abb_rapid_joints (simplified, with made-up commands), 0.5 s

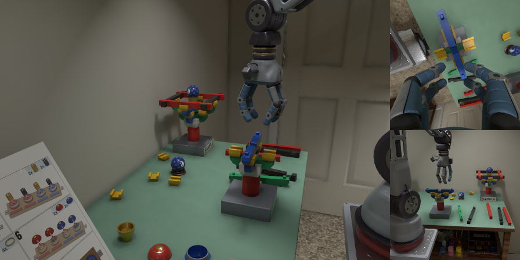R joints 23 -3 127 0 57 -6, 626 -138 1028, 0 0 -100, 95 -30 0, 34, tips 19 -25 147, 18 25 147, -18 26 147, -18 -26 147. Torso joints 345. Base. Camera 494 672 1263, 35 -88 -32, -93 -36 -2
MoveAbsJ [23.4,-3.5,126.6,0.3,56.9,-6.2], v10, fine, tool0;
g_MoveTo 34.5;
Set_thumb [18.5,-25.4,147.0];
Set_index [18.4,25.1,146.9];
Set_middle [-18.4,25.6,146.6];
Set_ring [-18.4,-25.6,146.7];
Set_torso [344.9];
Set_base [0.0,0.0,0.0];

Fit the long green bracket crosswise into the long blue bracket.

MoveAbsJ [33.7,0.9,128.1,0.3,51.0,5.6], v150, fine, tool0;
Set_thumb [18.5,-24.9,147.0];
Set_index [18.4,24.8,146.8];
Set_middle [-18.4,25.1,146.5];
Set_ring [-18.4,-25.1,146.7];
Set_base [0.1,0.0,0.0];
